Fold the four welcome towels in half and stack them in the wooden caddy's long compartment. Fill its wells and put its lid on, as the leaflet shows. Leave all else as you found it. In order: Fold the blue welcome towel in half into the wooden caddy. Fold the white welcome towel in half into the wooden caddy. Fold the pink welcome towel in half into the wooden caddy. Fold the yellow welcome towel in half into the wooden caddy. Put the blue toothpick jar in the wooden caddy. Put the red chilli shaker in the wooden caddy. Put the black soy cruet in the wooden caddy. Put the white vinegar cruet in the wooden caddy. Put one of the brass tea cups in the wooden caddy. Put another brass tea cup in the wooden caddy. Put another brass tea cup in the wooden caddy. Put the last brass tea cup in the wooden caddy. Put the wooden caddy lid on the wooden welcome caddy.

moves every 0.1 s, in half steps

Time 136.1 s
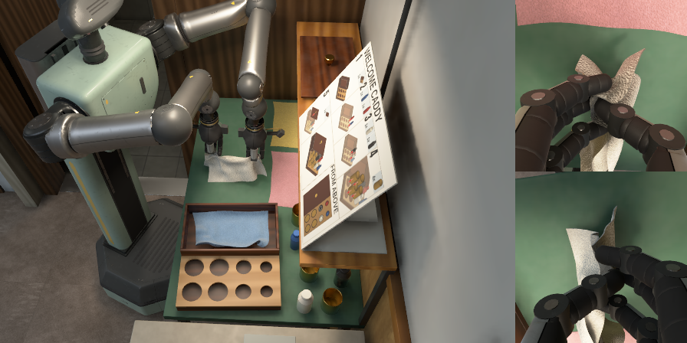C552 R456789496500600500507500600000t500511638i523505642m500520649r477494641e442688430 L493790493500600503493503400000t500503642i523500643m500485647r477502644e495687557

R497484499 L497484499
R498488494500498500500 L498488494500498500500
R498492488502496499500 L498490488
R496492484 L496490484500498500500
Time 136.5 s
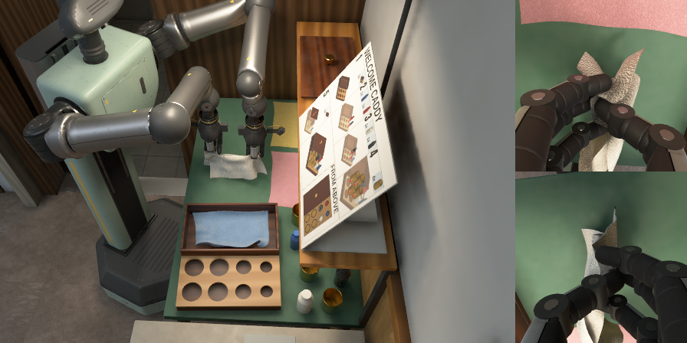C552 R455787495500600500506500600000t500511638i523505642m500520649r477494641e442686428 L493787492500600503494503400000t500503642i523500643m500485647r477502644e495686557

R496492478500498500500 L497490480499496498500e499488485
R496492474500496500500 L496490478
R497492469 L496492474500498500500
R498494467500498500500 L498492471498498501500
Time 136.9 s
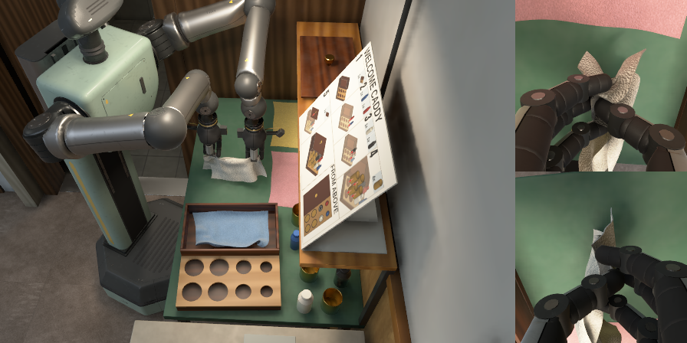C552 R455785490500600501504499600000t500511638i523505642m500520649r477494641e440685423 L493785488500600502496502400000t500503642i523500643m500485647r477502644e494684553

R497494463500496500500 L498494467498496501500
R495494459 L497494465500496500500
R496496455500498500500 L496494461
R495496453500496500500 L495496459499498498500
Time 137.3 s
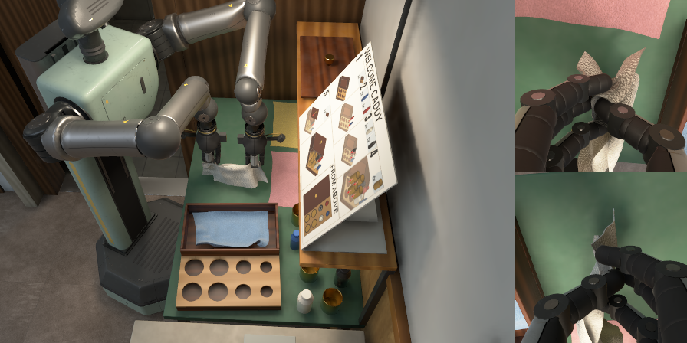C552 R455784481500600501502499600000t500511638i523505642m500520649r477494641e437684414 L493784480500600502498502400000t500503642i523500643m500485647r477502644e494684546

R495496457 L497498463
R497498463500498500500e484494468 L496498467498498501500
R498498471e486494475 L497496475
R497498480e491498482 L498498484500498500500
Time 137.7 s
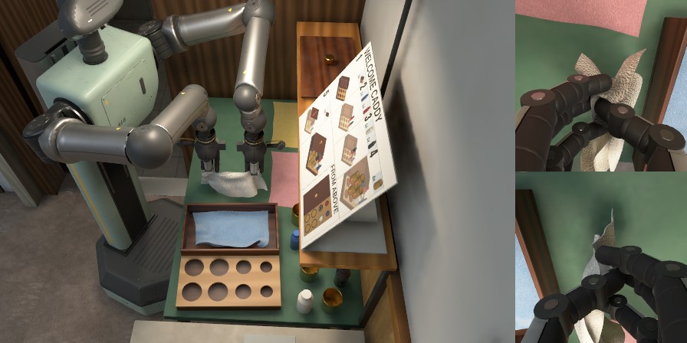C552 R455784472500600501500499600000t500511638i523505642m500520649r477494641e434683407 L493784473500600501500501400000t500503642i523500643m500485647r477502644e494684540

Re496500491 L497498493
hold
hold
hold
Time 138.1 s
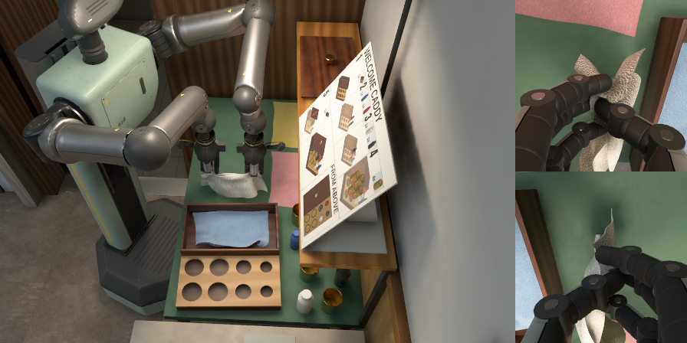C552 R455784471500600501500499600000t500511638i523505642m500520649r477494641e433683406 L493784472500600501500501400000t500503642i523500643m500485647r477502644e494684539

hold
hold
hold
hold
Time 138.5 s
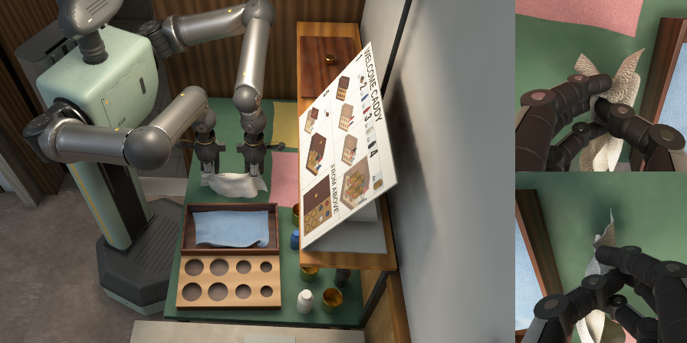C552 R455784471500600501500499600000t500511638i523505642m500520649r477494641e434683406 L493784472500600501500501400000t500503642i523500643m500485647r477502644e494684539

hold
hold
hold
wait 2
L499498498
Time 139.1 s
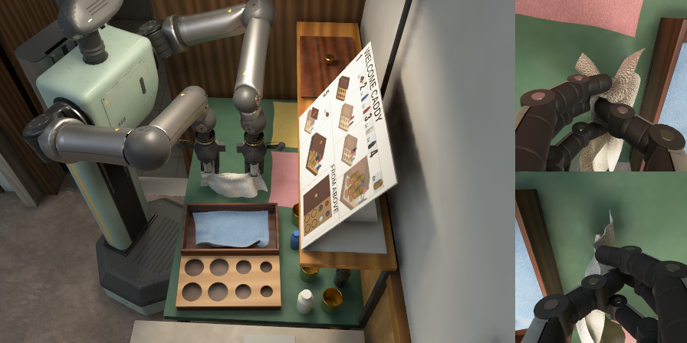C552 R455784471500600501500499600000t500511638i523505642m500520649r477494641e434683406 L493784472500600501500501400000t500503642i523500643m500485647r477502644e494684539

R496498500 L502498499
R493498498
L500500500
R496500500 L500498500
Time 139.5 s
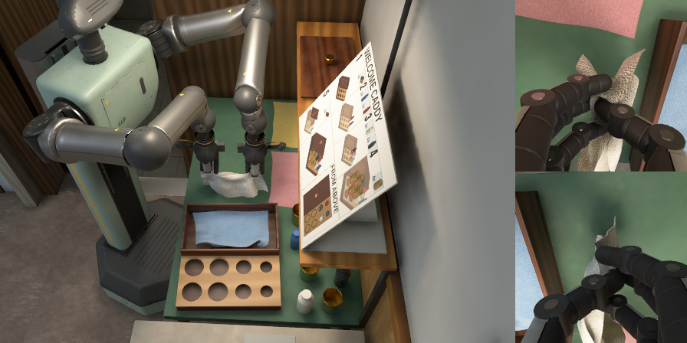C552 R454784471500600501500499600000t500511638i523505642m500520649r477494641e433683406 L493784471500600501500501400000t500503642i523500643m500485647r477502644e494684538

R494500500 L502498499
L502498499
R494498500 L502498499
R498498501 L498498501
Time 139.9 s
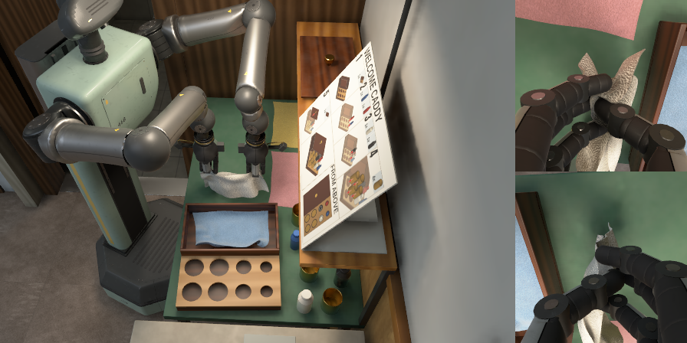C552 R454784471500600501500499600000t500511638i523505642m500520649r477495642e433683406 L494784471500600501500501400000t500503642i523500643m500485647r477502644e494684538

hold
hold
hold
hold
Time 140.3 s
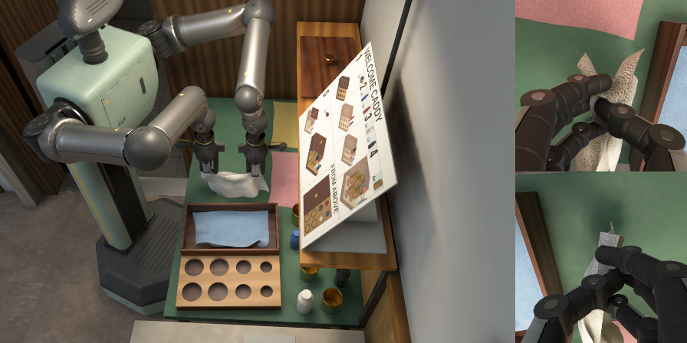C552 R454784471500600501500499600000t500511638i523505642m500520649r477495642e433683406 L494784471500600501500501400000t500503642i523500643m500485647r477502644e494684539

hold
hold
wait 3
R497500497 L497500497
R497502493 L497502493
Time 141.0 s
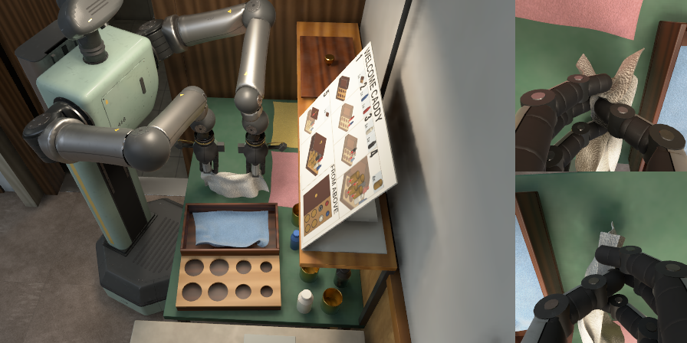C552 R454784471500600501500499600000t500511638i523505642m500520649r477495642e433683406 L494784471500600501500501400000t500503642i523500643m500485647r477502644e494684538

R497504486 L497504486
R497506482 L496506484
R499508479 L497506480
R500508477502498499500 L498508477
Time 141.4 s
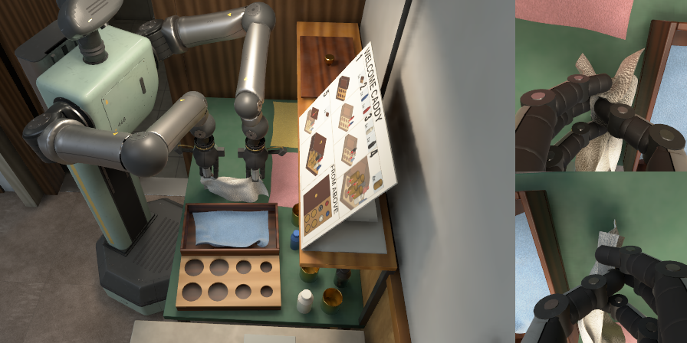C552 R454786467500600501499499600000t500511638i523505642m500520649r477495641e432684403 L494786467500600501500501400000t500503642i523500643m500485647r477502644e494686535

R500508477 L498508477
R497508475499500498500 L498508477
R497508475 L495508476
R498508477 L498508477m500512496
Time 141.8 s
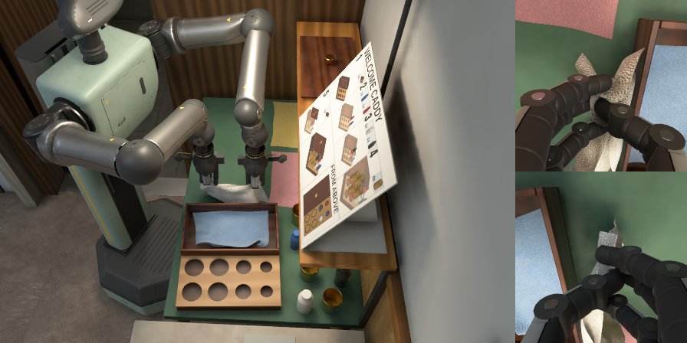C552 R454788462500600501499499600000t500511638i523505642m500520649r477495641e430685399 L494788462500600501500501400000t500503642i523500643m500485647r477502644e494687529

R500508477 L498508477
R500508477 L498506477
R498508477 L497506475
R497506475 L497508475
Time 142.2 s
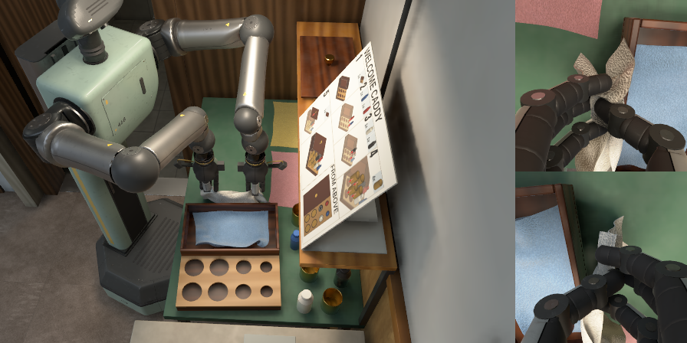C552 R455790456500600501499499600000t500511638i523505642m500520649r477494641e428687395 L494790457500600501500501400000t500503642i523500643m500485647r477502644e493689524

R497506475 L498508477
R498508477 L498508477
R499508479 L498506477
R500506477 L498506477
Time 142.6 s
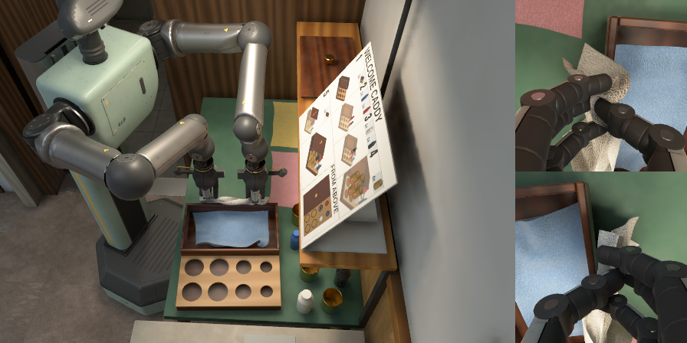C552 R455792451500600501499499600000t500511638i523505642m500520649r477494641e426688391 L494792451500600501500501400000t500503642i523500643m500485647r477502644e492691519

R499506475 L497506475
R497506475e488500485 L497506475
R497504475 L497504475
R500504477 L498504477
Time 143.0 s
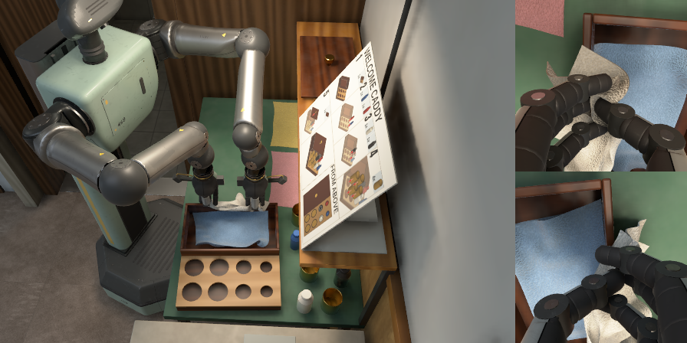C552 R455793445500600501499499600000t500511638i523505642m500520649r477494641e423688387 L494793446500600501500501400000t500503642i523500643m500485647r477502644e490692513

R500504477 L498504477
R498506477 L499506479
R497512482 L497512482
R498516484 L498516484498498501500
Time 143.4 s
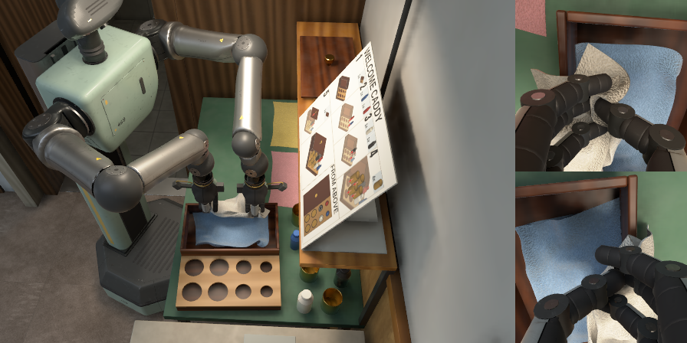C552 R455796441500600501499499600000t500511638i523505642m500520649r477494641e421689384 L494796441500600501501501400000t500503642i523500643m500485647r477502644e488694508

R499518485 L499518485
R501518485 L499518485
R499520485 L499518485
R499520485 L497518486
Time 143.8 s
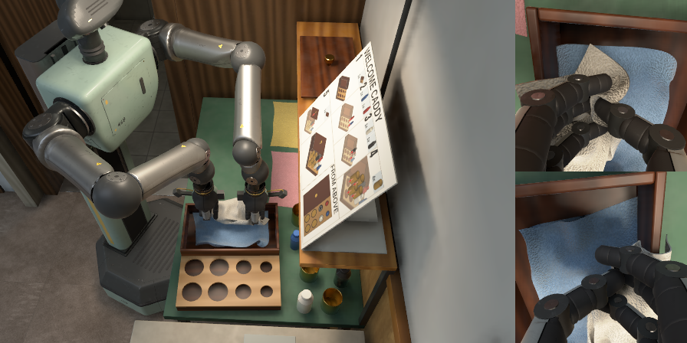C552 R455800437500600501499499600000t500511638i523504642m500520649r477494641e420692382 L494800437500600501501501400000t500503642i523500643m500485647r477502644e487698505

R499518485 L499518485
R499518485 L499518485
R499518485 L497518486
R500516483 L499516485
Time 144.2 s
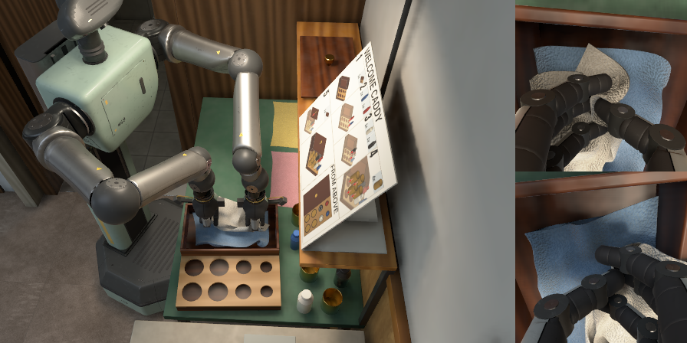C552 R455804433500600501499499600000t500511638i523504642m500520649r477494641e419695380 L494804434500600501501501400000t500503642i523500643m500485647r477502644e485701501

R499512481 L498514484
R499508479 L498508484
R499506479e491500493 L496504484
R498504477 L499502485
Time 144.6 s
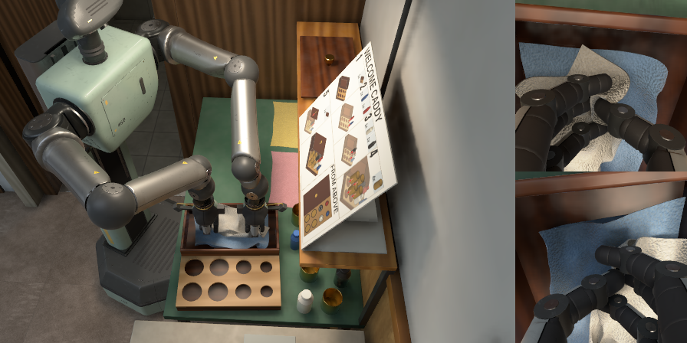C552 R455807428500600501499499600000t500511638i523504642m500520649r477494641e416696378 L494806430500600501501501400000t500503642i523500643m500485647r477502644e482704497

R500500477 L499502485
R500498477 L499500485
R499498479 L499498485
R499498481 L498498488
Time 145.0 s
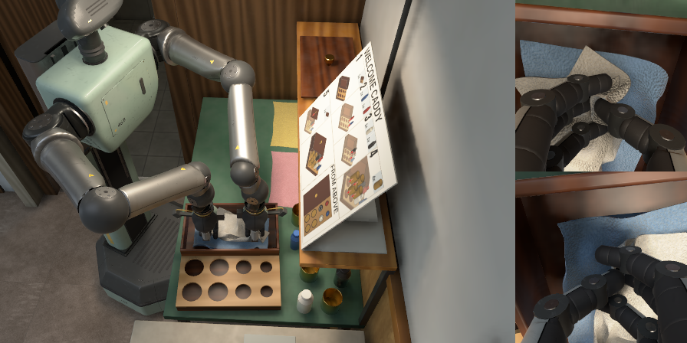C552 R455807423500600501499499600000t500511638i523504642m500520649r477494641e413696375 L494807426500600501501501400000t500503642i523500643m500485647r477502644e480705493

R500498487 L499498492
R500498494 L499500496
R499498498
L499498503
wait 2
